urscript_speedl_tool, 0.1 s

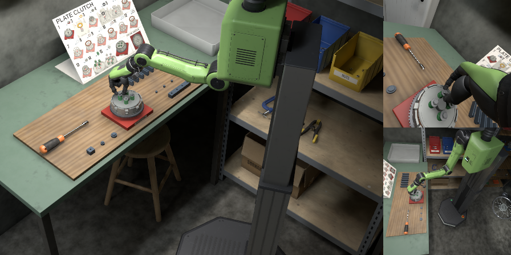R -233 1342 1606, 0 100 0, -95 0 32, 3, tips 9 34 125, 19 60 126, 7 45 76, -10 40 68. Base. Camera 2317, 3 69 73, 100 -4 0

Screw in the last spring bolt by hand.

speedl(in_tool([0.000, 0.000, 0.000, 0.00, 0.00, 0.00]), a=5)
rq_move(255)
set_thumb([0.012, 0.000, -0.001])
set_index([0.000, 0.000, 0.000])
set_middle([0.000, 0.000, 0.000])
set_ring([0.000, 0.000, 0.000])
set_base([0.000, 0.000, 0.00])
